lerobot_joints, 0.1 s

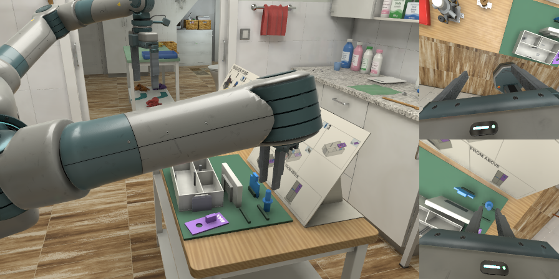R joints 107 35 -112 87 -75 79 -132, 679 -234 105, 0 0 -100, 0 -100 0, 36. L joints 122 46 -99 99 -66 100 -127, 572 278 303, 0 0 -100, 0 -100 0, 128. Torso joints 629. Camera 64 -763 565, 56 73 -39, 80 -60 1
{"right_j1.pos": 107.3, "right_j2.pos": 34.7, "right_j3.pos": -112.4, "right_j4.pos": 86.5, "right_j5.pos": -75.0, "right_j6.pos": 78.7, "right_j7.pos": -132.4, "right_grip.pos": 28, "left_j1.pos": 121.9, "left_j2.pos": 45.7, "left_j3.pos": -99.2, "left_j4.pos": 98.7, "left_j5.pos": -66.1, "left_j6.pos": 100.3, "left_j7.pos": -126.7, "left_grip.pos": 100, "t1.pos": 629.5}

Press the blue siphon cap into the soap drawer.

{"right_j1.pos": 106.0, "right_j2.pos": 34.7, "right_j3.pos": -112.7, "right_j4.pos": 86.6, "right_j5.pos": -75.9, "right_j6.pos": 77.6, "right_j7.pos": -132.3, "right_grip.pos": 28, "left_j1.pos": 122.0, "left_j2.pos": 45.7, "left_j3.pos": -99.2, "left_j4.pos": 98.7, "left_j5.pos": -66.0, "left_j6.pos": 100.3, "left_j7.pos": -126.6, "left_grip.pos": 100, "t1.pos": 629.5}
